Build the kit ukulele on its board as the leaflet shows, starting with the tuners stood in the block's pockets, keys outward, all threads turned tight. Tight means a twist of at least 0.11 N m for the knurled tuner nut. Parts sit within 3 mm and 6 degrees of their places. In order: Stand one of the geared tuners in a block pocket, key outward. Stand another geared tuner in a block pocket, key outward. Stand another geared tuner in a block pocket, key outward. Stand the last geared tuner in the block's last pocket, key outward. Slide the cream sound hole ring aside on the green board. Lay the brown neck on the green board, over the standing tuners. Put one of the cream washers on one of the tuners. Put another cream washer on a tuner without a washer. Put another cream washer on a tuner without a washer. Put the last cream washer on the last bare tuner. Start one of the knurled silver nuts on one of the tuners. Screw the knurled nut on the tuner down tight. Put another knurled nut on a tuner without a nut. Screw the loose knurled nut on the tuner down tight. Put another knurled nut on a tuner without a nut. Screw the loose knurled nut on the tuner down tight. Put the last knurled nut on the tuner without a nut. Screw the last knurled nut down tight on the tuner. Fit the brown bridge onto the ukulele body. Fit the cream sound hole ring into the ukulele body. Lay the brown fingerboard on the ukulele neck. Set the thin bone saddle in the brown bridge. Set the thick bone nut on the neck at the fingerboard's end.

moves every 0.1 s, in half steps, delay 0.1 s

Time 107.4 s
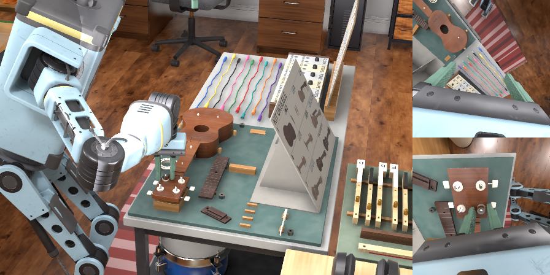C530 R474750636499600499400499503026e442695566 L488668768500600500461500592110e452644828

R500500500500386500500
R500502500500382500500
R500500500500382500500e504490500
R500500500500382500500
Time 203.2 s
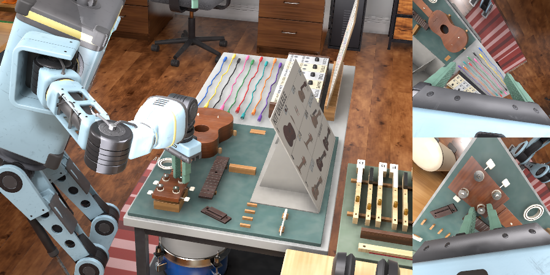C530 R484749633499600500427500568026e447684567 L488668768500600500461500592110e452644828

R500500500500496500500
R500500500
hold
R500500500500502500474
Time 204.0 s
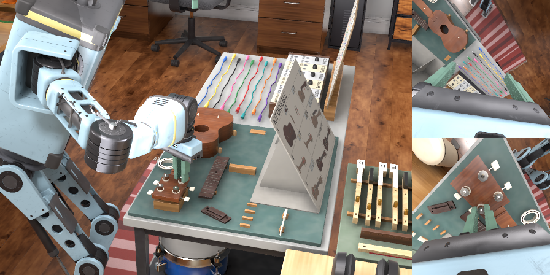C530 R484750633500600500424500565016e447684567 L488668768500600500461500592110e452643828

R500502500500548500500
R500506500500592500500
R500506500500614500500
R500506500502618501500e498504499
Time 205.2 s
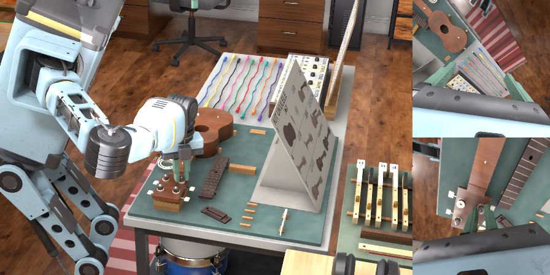C530 R484750633499600499598501519016e446688567 L488668768500600500461500592110e452644828

R500506500500618500500
R500506500500618500500e499508502
R500506500500620500500
R500506500500620500500
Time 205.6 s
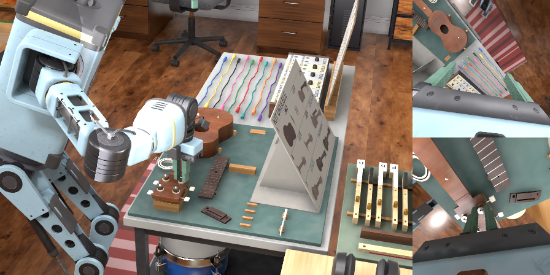C530 R484750633499600499577500436016e446690567 L488668768500600500461500592110e452644828

R500506500500618500500e497506501
R500506500500618500500
R500506500500618500500
R500506500500618500500
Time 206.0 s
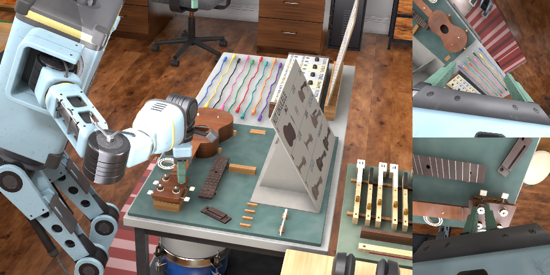C530 R484750633499600499499499400016e445691567 L488668768500600500461500592110e452643828

R500506500500618500500e500508500
R500506500500620500500
R500506500500618500500
R500506500500618500500
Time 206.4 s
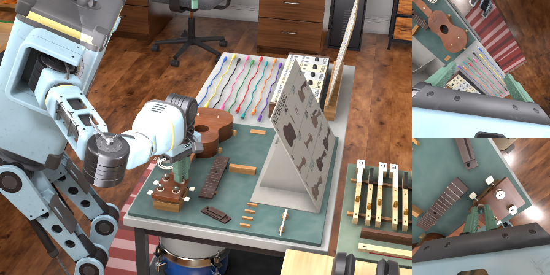C530 R484750633500600499422499437016e445693567 L488668768500600500461500592110e452644828

R500506500500618500500e497506501
R500506500500610500500
R500506500502570501500
R500506500502526501500
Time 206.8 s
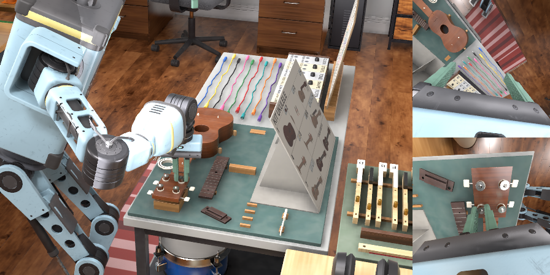C530 R484750633500600499401500513016e444695568 L488668768500600500461500592110e452643828

hold
hold
R500502500500498500510
R500500500500490500500
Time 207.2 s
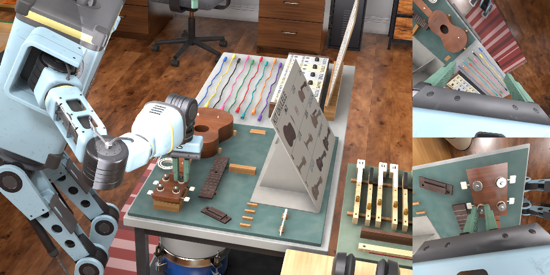C530 R484750633499600500402499519016e444695568 L488668768500600500461500592110e452644828

R500500500500450500500
R500500500500406500500
R500500500498386499500
R500500500498382499500e504486498
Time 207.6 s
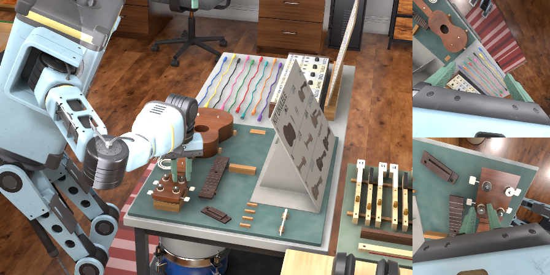C530 R484750633499600500404499472026e444695568 L488668768500600500461500592110e452644828

R500500500500380500500
R500500500500382500500
R500500500500384500500
R500500500500382500500
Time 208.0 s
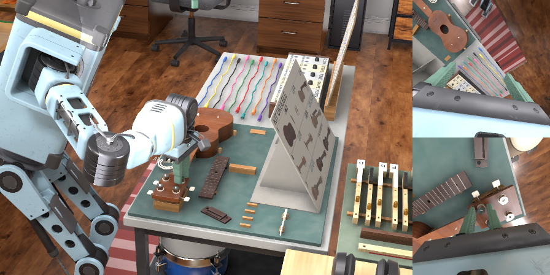C530 R484750633499600499461499408026e445693567 L488668768500600500461500592110e452644828

R500500500500380500500e504488500
R500500500500380500500
R500500500500382500500
R500500500500382500500
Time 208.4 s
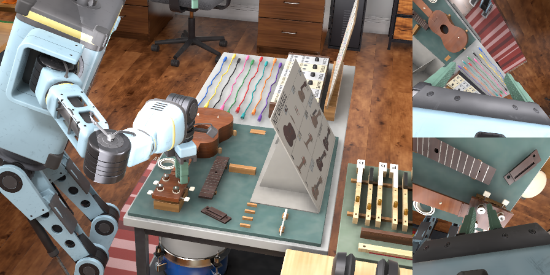C530 R484750633499600499547500412026e446691567 L488668768500600500461500592110e452644828

R500500500500384500500e501488498
R500500500500382500500
R500500500500380500500
R500502500500382500500
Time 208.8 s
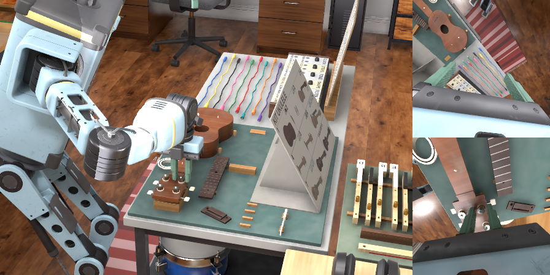C530 R485750633500600499595500470026e446689567 L488668768500600500461500592110e452643828

R500500500500382500500
R500500500500382500500e503488499
R500500500500382500500
R501500498500382500500
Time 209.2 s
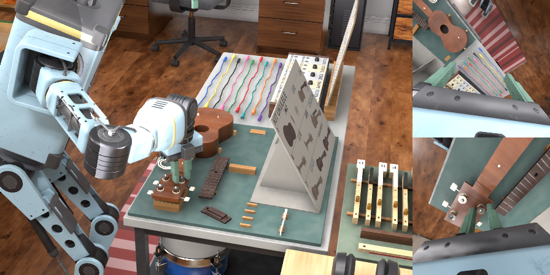C530 R484750633500600500577501563026e446688567 L488668768500600500461500592110e452643828

R500500500500382500500
R500500500500382500500
R500500500500380500500e504488500
R500500500500382500500
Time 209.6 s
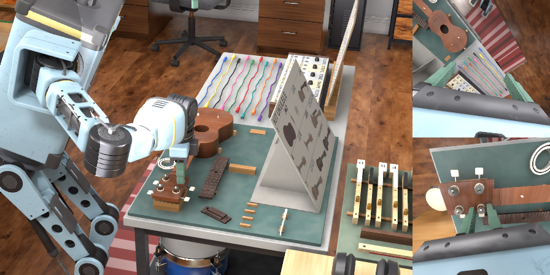C530 R484750633499600500500500600026e446687567 L488668768500600500461500592110e452643828

R500500500500382500500
R500500500500390500500
R500500500500430500500
R500500500500476500500
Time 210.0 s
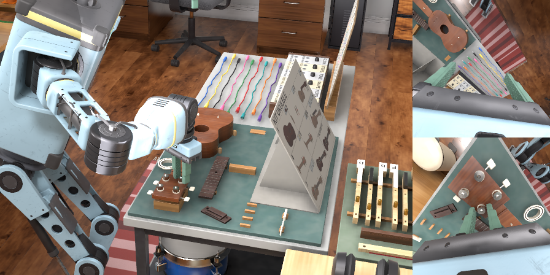C530 R484750633499600500427499568026e447685567 L488668768500600500461500592110e452644828

R500500500500496500500
hold
R500500500500500500474
hold
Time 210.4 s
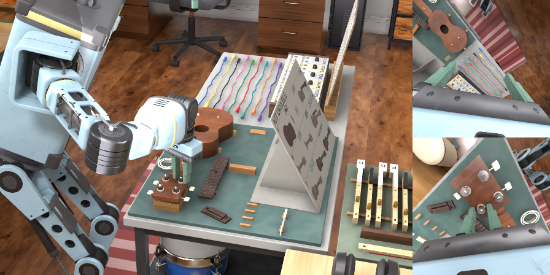C530 R484750633499600500424499565026e447685567 L488668768500600500461500592110e452644828

hold
hold
R500500500500508500500
R500502500500550500500e502498501
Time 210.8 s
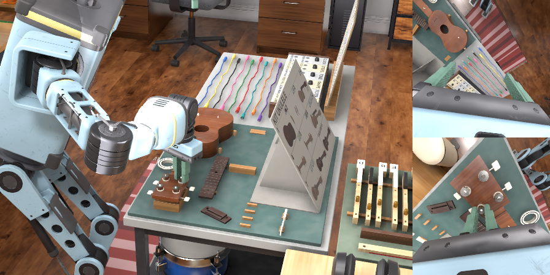C530 R484750633499600500424499565016e447685567 L488668768500600500461500592110e452644828

R500504500500594500500
R500506500500614500500
R500506500500618500500
R500506500500618500500e500506500
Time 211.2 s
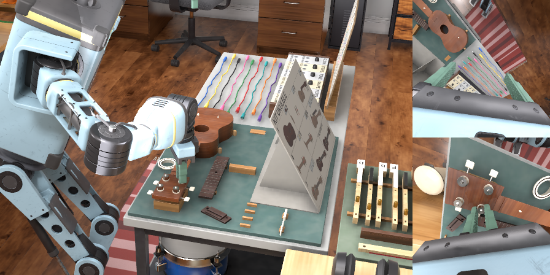C530 R484750633499600499482500598016e447686567 L488668768500600500461500592110e452644828

R500506500500618500500
R500506500500618500500
R500506500502620501500
R500506500502620501500
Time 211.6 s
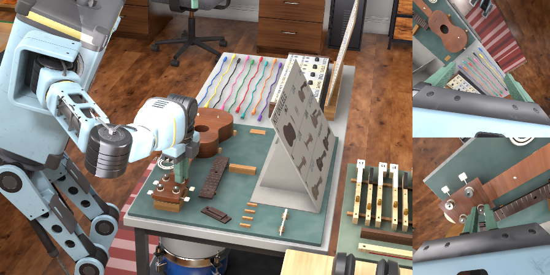C530 R484750633499600499565501576016e447687567 L488668768500600500461500592110e452644828

R500506500500618500500e497504501
R500506500500618500500
R500506500500620500500
R500506500500618500500
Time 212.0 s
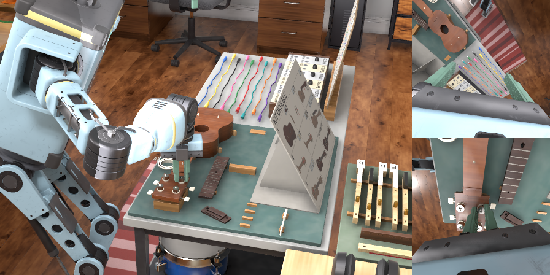C530 R484750633499600499600501498016e446688567 L488668768500600500461500592110e452643828

R500506500500618500500e498508499
R500506500500618500500
R500506500500620500500
R500506500500620500500
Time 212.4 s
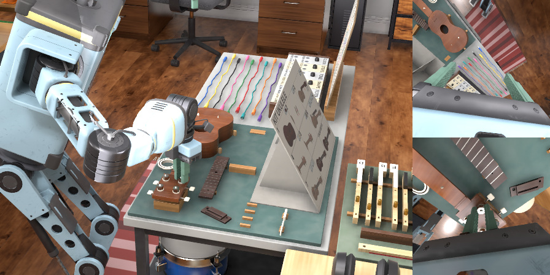C530 R484750633499600499562500421016e446690567 L488668768500600500461500592110e452644828

R500506500500620500500e497506501
R500506500500618500500
R500506500500618500500
R500506500500618500500
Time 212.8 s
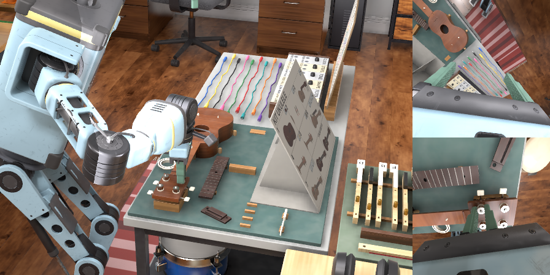C530 R484750633499600500477499403016e445692567 L488668768500600500461500592110e452643828

R500506500500618500500e499508502
R500506500500618500500
R500506500500620500500
R501506498500618500500
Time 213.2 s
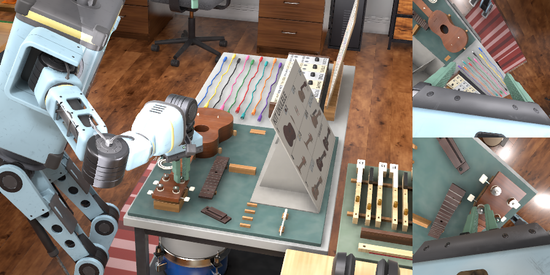C530 R484750633500600499410499456016e445694567 L488668768500600500461500592110e452644828

R501506498500610500500e499508502
R500506500500570500500
R500506500500524500500
hold
